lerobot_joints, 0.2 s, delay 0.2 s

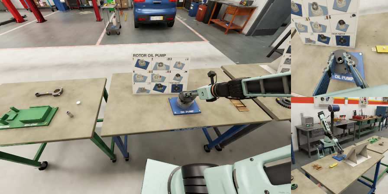R joints 80 22 65 131 45 22 84, 498 -21 129, 53 41 -74, 58 -81 -2, 29. Torso joints 316. Base. Head 12 48. Camera -3 151 601, 66 14 -74, 21 -98 0
{"j1.pos": 80.4, "j2.pos": 21.8, "j3.pos": 64.8, "j4.pos": 130.6, "j5.pos": 45.2, "j6.pos": 22.0, "j7.pos": 83.7, "grip.pos": 21, "t1.pos": 316.2, "forward.pos": 0.0, "left.pos": 0.0, "turn_left.pos": 0.0, "pan.pos": 11.9, "tilt.pos": 48.0}

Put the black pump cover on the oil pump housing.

{"j1.pos": 79.4, "j2.pos": 23.7, "j3.pos": 64.0, "j4.pos": 131.0, "j5.pos": 45.0, "j6.pos": 20.0, "j7.pos": 82.7, "grip.pos": 15, "t1.pos": 316.3, "forward.pos": 0.1, "left.pos": 0.0, "turn_left.pos": 0.0, "pan.pos": 11.8, "tilt.pos": 47.9}
